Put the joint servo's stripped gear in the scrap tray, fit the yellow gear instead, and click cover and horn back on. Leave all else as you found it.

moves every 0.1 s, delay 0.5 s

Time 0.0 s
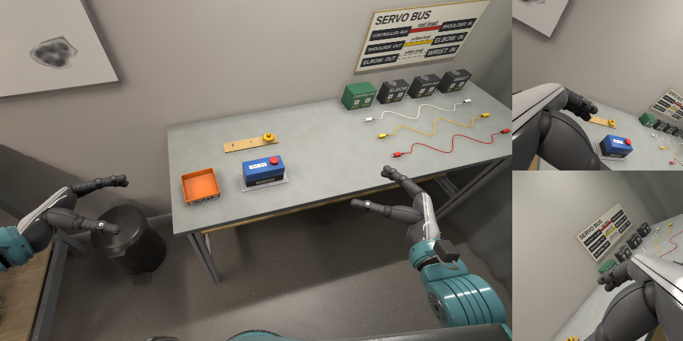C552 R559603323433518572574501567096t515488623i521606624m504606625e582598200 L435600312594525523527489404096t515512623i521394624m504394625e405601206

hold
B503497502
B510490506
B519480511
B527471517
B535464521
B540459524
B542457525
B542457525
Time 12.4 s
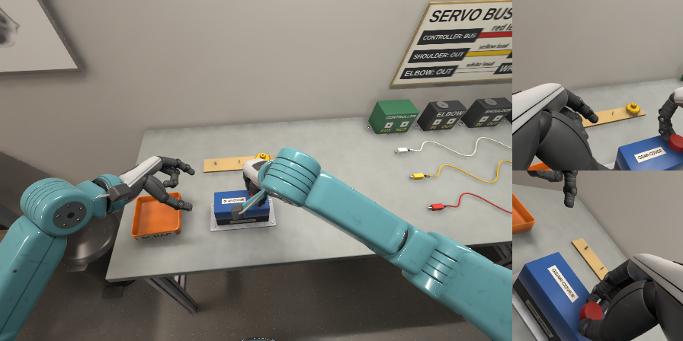C552 R500620329500600500466500594019t516530624i522564626m504563625e572598281 L464609327571571506509500400050t515498624i515409625m506456575e403602237

R508482501t501515495i498489496m500494497 L502501500
R525489502t501515496m500494498 L511504501500500501500
R542500502t500514496i499490497m500495498 L522508501
R547515502i500491497e546497482 L535512502499500502500
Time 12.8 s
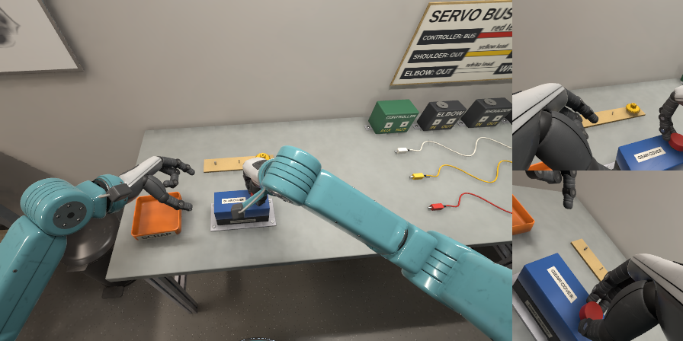C552 R500620329500600500466500594019t515530624i522564626m504563625e572598281 L464609327571571506509500400050t515498624i515409625m506456575e402602237

R541527502t501514496 L543516502499500503500
R528539501 L542517502500500503500
R517544501t501513497 L534517501500500503500
R510540500 L524518501
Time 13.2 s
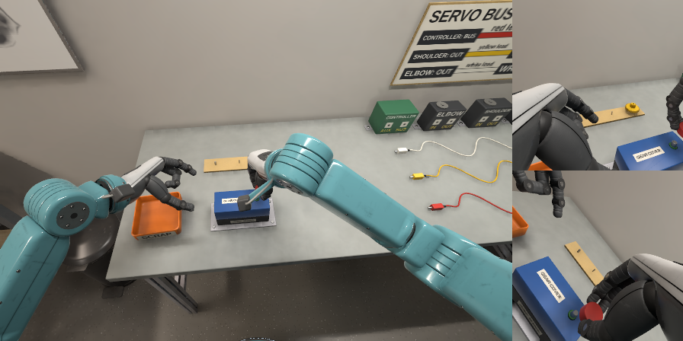C552 R505614329500600500466500594020t515529624i521564625m504563625e576596282 L466610327570571506509500400050t515498624i515409625m506456575e404603238

R507531500i499492498 L516518501
R504521500 L510517500
R502512500 L506514500
R500505500 L504509500
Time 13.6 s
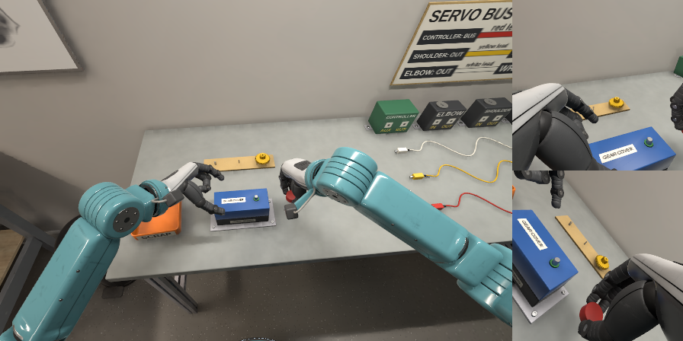C552 R521624330500600500466500594020t515529624i522563625m504563625e591596273 L482616327568573506509500400050t515498624i515409625m506456575e416608241

hold
hold
Lm500500499
hold
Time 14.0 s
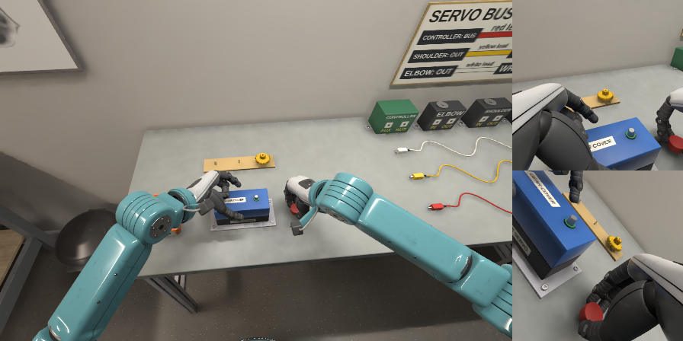C552 R525638330500600500466500594020t515528624i522564625m504563625e594598267 L489624328567574505509500400050t515498624i515409625m506456575e423610241

L499499501500499500500
hold
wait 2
Rt501507499i499496499m500498500 Lt500495500i500506500
Rt500499500i500499500m500499500
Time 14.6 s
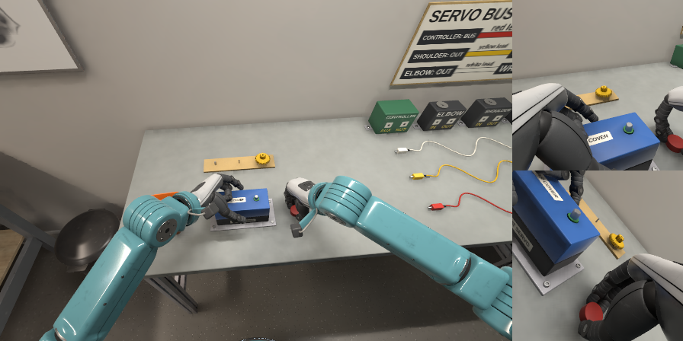C552 R525639330500600500466500594020t515528624i522564625m504563625e594598266 L490626328567574506509500400050t515498624i515409625m506456574e424610240

Ri500501500m500501500 Lt500495500i500506500
Rt500499500i500502500m500502500 Lt500495500i500506500
Rt500499500i500503500m500503500 Lt500495500i500506500
Rt500498500i500503500m500503500 Li500505500
Rt500492500i500508500m500509500 Lt500496500i500500501
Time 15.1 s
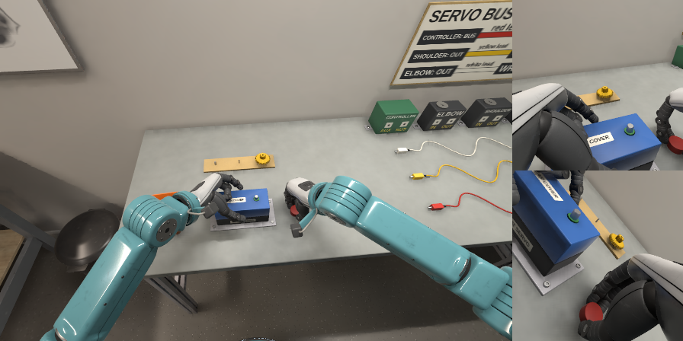C552 R525639330500600500466500594021t515528624i521564626m504564626e594598266 L490626328567574506510500400047t515496624i515412625m506456574e424610240

Rt501487500i500513500m500513500 Lt500496500i500499500
Rt501484500i500516500m500517500
Lt500496500i500499500
Rt500494500 Lt500496500i500499500
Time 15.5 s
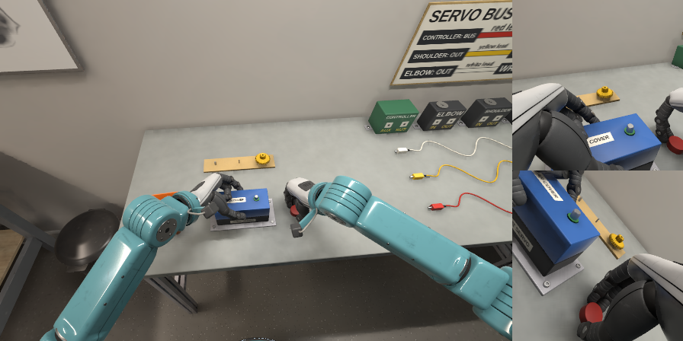C552 R525639330500600500466500594025t514526625i522567626m504566626e594598266 L490626328567574506510500400038t515490624i515418625m506456574e424610240

Lt500495500i500506500
Lt501484498i502519498m500500497
Lt502472494i503530494
R500498500500501502500 Lt502469492i503531493m500500497
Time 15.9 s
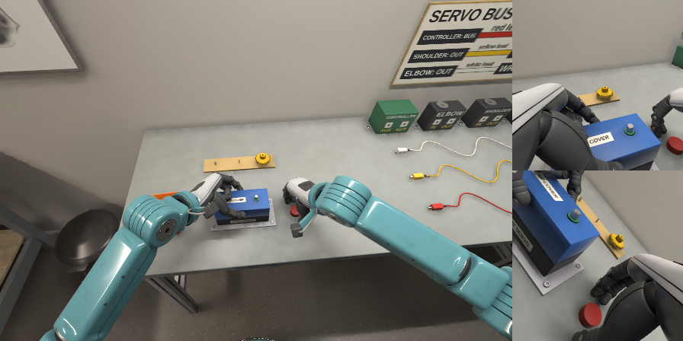C552 R525639330500600500466500594054t515512625i522581626m504582626e594598266 L490626328567574506510500400035t515486624i515417625m506456574e424610240

R501493500499502505500 Lt502467491i503532492m500500497
R502487500499504509500 Lm500500497
R502481500498507513500 Lm500500497
R502478500498508515500 L500497500t503468491m500500497
R503478500498508516500 L500493500
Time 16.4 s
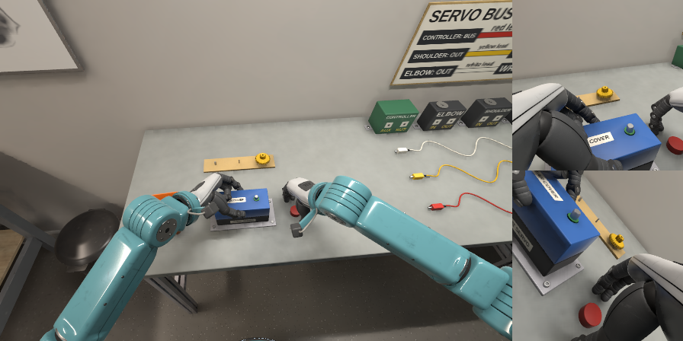C552 R525639330500600500466500594062t515508625i522585626m504585626e594598266 L490626328567574506510500400031t515484624i515419625m506456572e424610240

R502478500498508516500 L500486500m500500497
R502477500497508516500 L500477500
R501478500498508515500e508497491 L499474500
R500481499498509515500e506499490 L500470501m500499498
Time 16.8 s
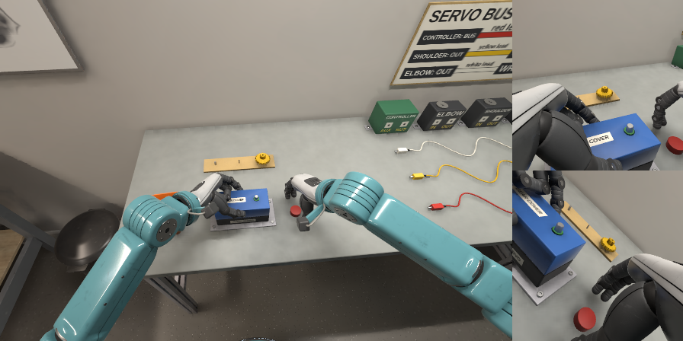C552 R525634330487599499472498596062t515508625i522585626m504585626e597597264 L490626328567574506509500400031t515483624i515419625m506456568e424610240

R496484498498509516500 L493472505
R492487497498508516500 L479479513
R489491496498507515500 L467489520
R487494496498507514500 L460498525
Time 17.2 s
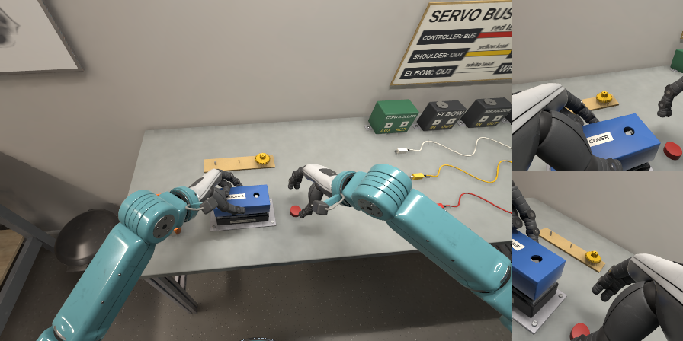C552 R525624330464593498484496599062t515508625i522585626m504585626e601596260 L490621328567574506510500400031t515483624i514419625m506456565e424610242

R488497496498506512500 L457502527
R490499497499505508500 L456503527
R493500498500503505500 L456503527
L456503527
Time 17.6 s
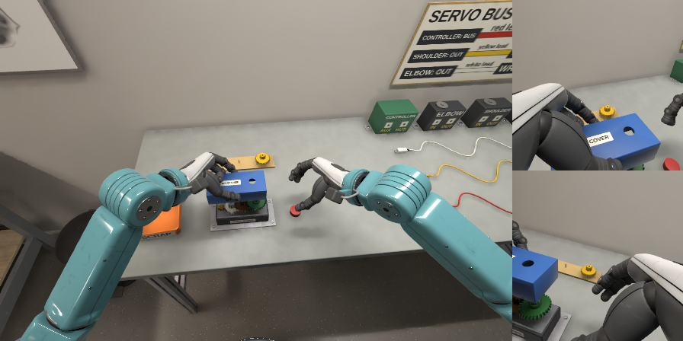C552 R523617329444583501498497600062t515508625i522585626m504585626e602598255 L486610331566574506510500400031t515483624i514419625m506455563e422608248

L457503527
L457504527
L459510525
L464521522
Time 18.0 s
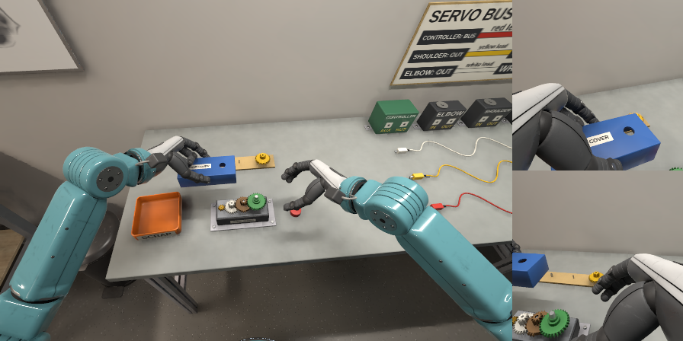C552 R517614328431572505507500600062t515508625i522585626m504585626e597602250 L469610342567574506509500400031t515483624i514419625m506455563e412603252

L475533515
L488541508
L497540502
L499531500
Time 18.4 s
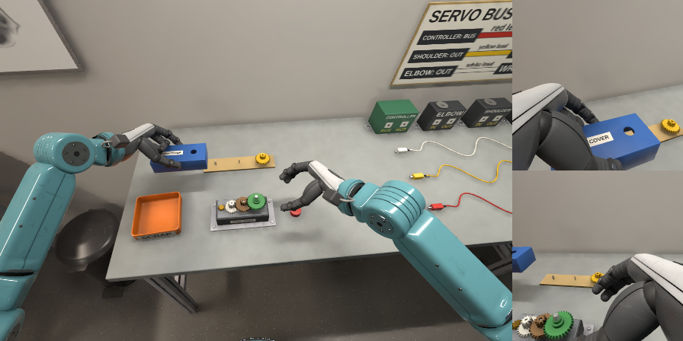C552 R516614328429571506508500600062t515508625i522585626m504585626e596602249 L450611353567574506509499400031t515483624i514419625m506455563e405597258

L500521500
L500514500
L500509499
hold
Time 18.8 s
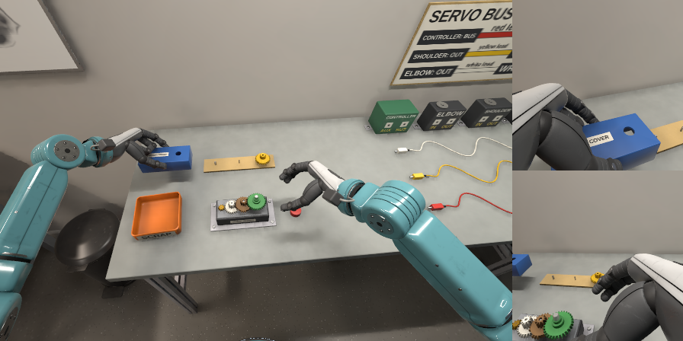C552 R516614328429571506508500600062t515508625i522585626m504585626e597602249 L439624360567574506509500400031t515483624i514419625m506455563e405595261

Lt501469491
hold
hold
Rt500499500i499502500m500499499
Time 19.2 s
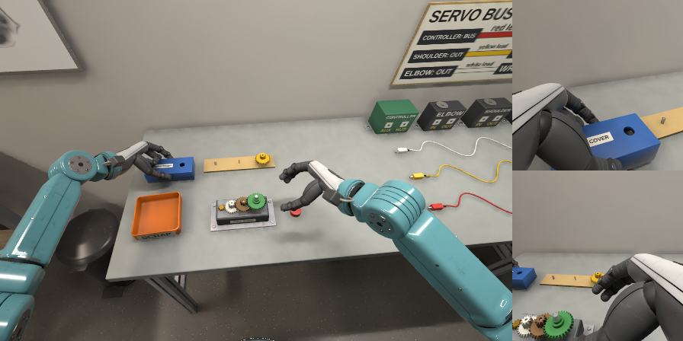C552 R516614328429571506508500600062t515508625i522585626m504585626e597602249 L439634360567574506509500400031t515483624i514419625m506455563e408597261

Rt500495500i498507500m500488496
Rt500488500i496514500m501470481
Rt500483499i495517499m502464463
Rt500485498i496513498m502473460
Rt500491498m501487472
Rm501496488
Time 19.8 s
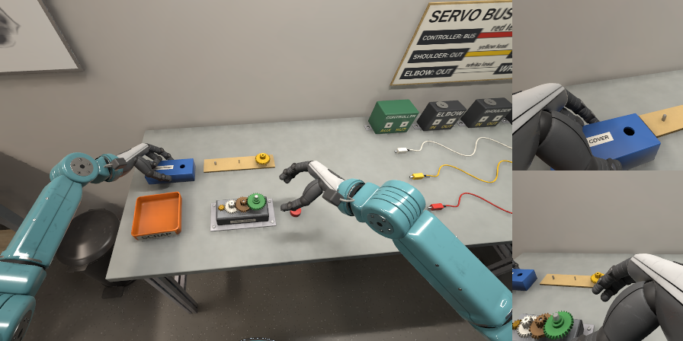C552 R516614328429571506508500600062t515508625i521585626m504585625e597602249 L439635360567574506510500400031t515483624i515419625m506455563e408597261

Rm500498493
Rm500500495
hold
hold
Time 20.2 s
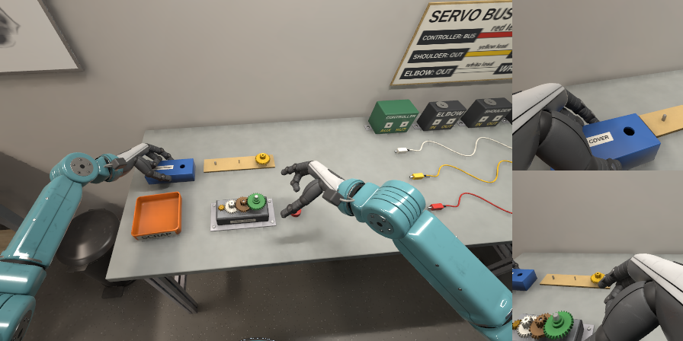C552 R516614328429571506508500600069t515492624i516603625m505547590e597602249 L439635360567574506510500400031t515483624i515419625m506455563e408597261

hold
hold
hold
hold
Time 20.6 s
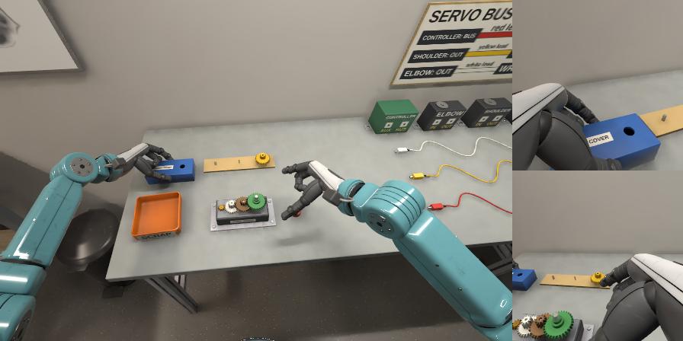C552 R516614328429571506508500600071t515488623i516605624m506543576e597602249 L439635360567574506510500400031t515483624i515419625m506455563e408597261

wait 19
Rt500509502i499497501 Lt502477495i503523496
Rt500514502i499492502 Lt500493499i501507499
Rt500516501i499489501 Lt500501500i500499500
Rt500512500i500488500 Lt500501500
Rt500503500i500490500 Lt500502500i500499500
Rt500504500i500496500 Lt500502500i500498500
Lt500508500i500494500m500501502
Rt501512499i501493500m500500499 Lt500513500i500489500m500501506
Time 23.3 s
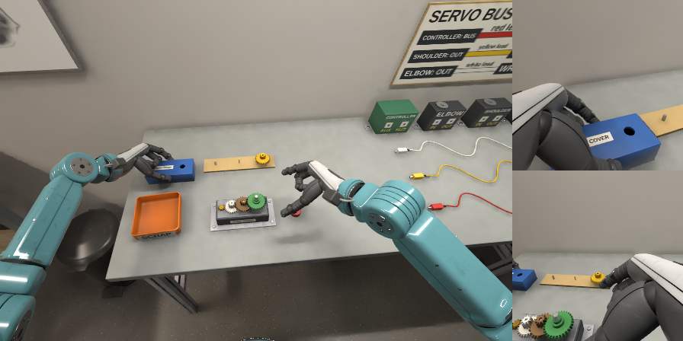C552 R516614328429571506508500600059t515498625i515600625m506544574e597602249 L439635360567574506510500400032t515484624i515418625m506455563e408597261

Rt500501500i500498500m501500500 Lt500510500i500492500m500502507
Rt500505500i500493500m500500499 Li500497500m500501507
R498501500t500496500i500501500m500500501 L500498500i500502500m500500505
R492505501t500497500 L500488500m500499504
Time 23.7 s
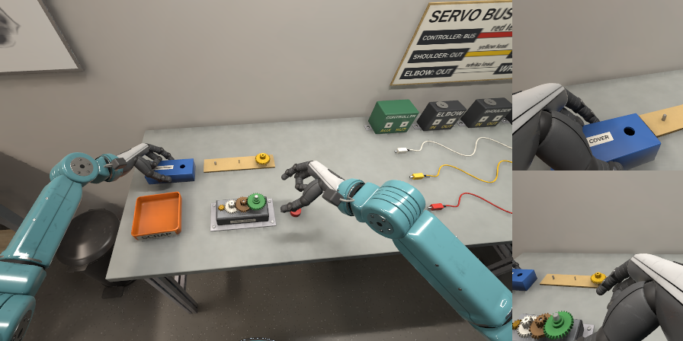C552 R516614328429571506508500600045t515506625i515589626m506544574e597602249 L439635360567574506509500400036t515487624i515416625m506455563e408597261

R483510502i500502500 L500477499500500501500
R474516502 L503466495
R470519502 L509461488500500502500
R475519501 L521470478
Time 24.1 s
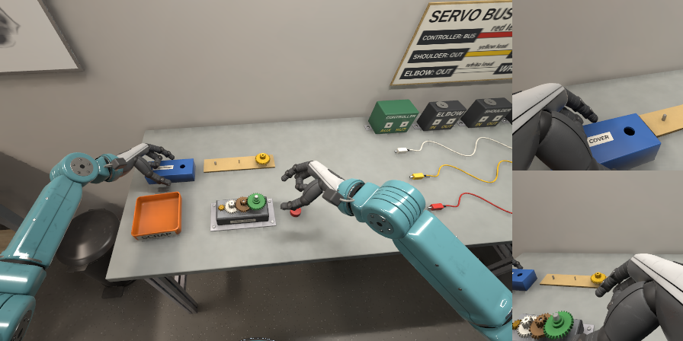C552 R516614328429571506508500600037t515512624i515583626m506544574e597602249 L439635360567574506510500400051t515498624i515407625m506457571e408597261

R483516501 L531483470500500501500
R490514500 L537492466499500501500
R495511500 L538496465499501502500
R498507500 L538498465
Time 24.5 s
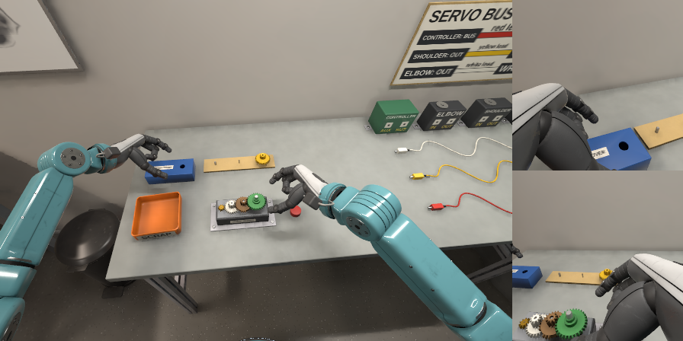C552 R508620328429571506508500600041t515509624i515585626m506544575e590605249 L440624359566575506510500400051t515498624i515409625m506456574e406596260

L537498465500500501500
L534498467500500501500
L530498472
L522499480499501501500
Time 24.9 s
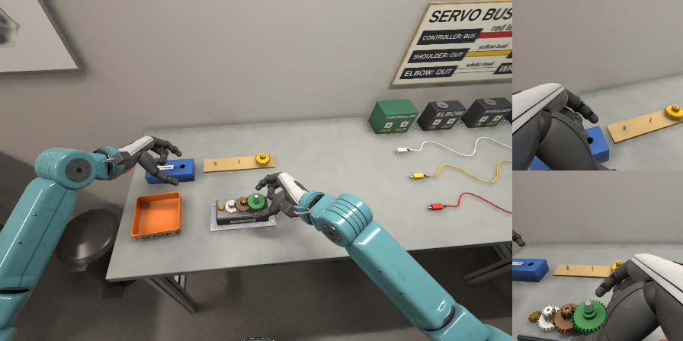C552 R501626329429571506508500600041t515509624i515585626m506544575e582609249 L453617346563577506510500401051t515498624i515409625m506456574e405599252

L515499487
L507500493
hold
hold
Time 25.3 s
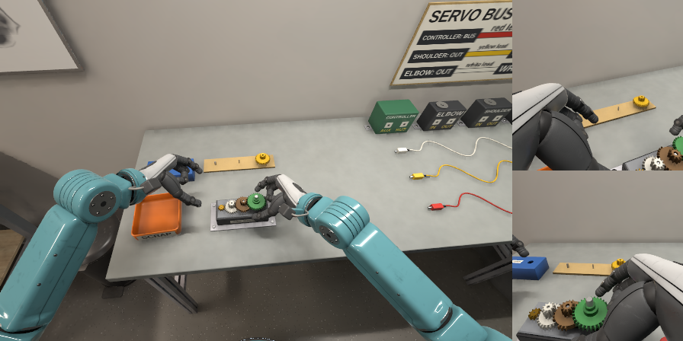C552 R501627329429571506508500600041t515509624i515585626m506544575e582609249 L468616331562578507510500401051t515498624i515409625m506456574e410605243

hold
Rt500503500i500497500 Lt500496500i500503500
Rt500505500i500496500 Lt500494500i500505500
Ri500496500 Li500505500
